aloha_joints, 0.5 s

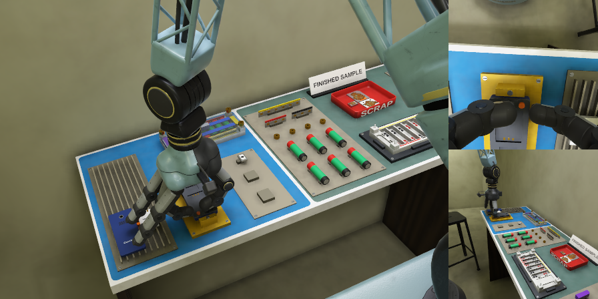R joints -8 40 8 124 -18 18 -58, 569 134 40, 1 -1 -100, 0 100 -1, 12, tips 0 -19 158, 30 125 157, 0 16 160, -30 123 159. Torso joints 549. Base. Camera -24 287 670, 73 -28 -62, -40 -91 -7
[-0.142, 0.691, 0.138, 2.160, -0.321, 0.306, -1.018, 0.08, 0.000, -0.019, 0.158, 0.030, 0.125, 0.157, 0.000, 0.016, 0.160, -0.030, 0.123, 0.159, 0.549, 0.000, 0.000, 0.000]

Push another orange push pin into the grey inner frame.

[-0.227, 0.720, 0.162, 2.030, -0.290, 0.410, -0.957, 0.08, 0.000, -0.019, 0.158, 0.030, 0.124, 0.157, 0.000, 0.016, 0.160, -0.030, 0.125, 0.156, 0.549, 0.000, 0.000, 0.000]
